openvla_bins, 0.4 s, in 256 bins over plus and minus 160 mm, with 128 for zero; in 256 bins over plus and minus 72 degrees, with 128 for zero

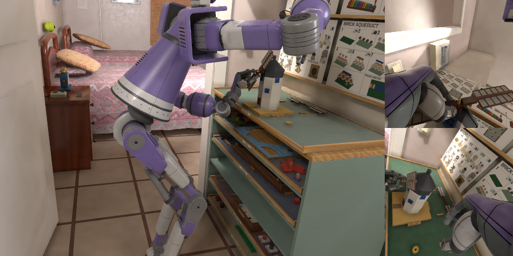R 414 -262 1204, -5 94 35, 47 -29 84, 28, tips 15 25 124, 23 68 125, 6 68 126, -10 40 66. L 293 -249 1433, 90 -33 -27, 19 89 -42, 3, tips 15 -34 124, 16 -58 125, 7 -45 62, -10 -43 55. Base. Camera 1235, 5 -94 -35

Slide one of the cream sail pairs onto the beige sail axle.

128 128 128 128 128 128 74 128 128 128 128 128 128 128 128 128 128 128 128 131 128 128 128 128 128 0 128 128 128 128 128 128 128 128 128 128 128 128 128 128 128
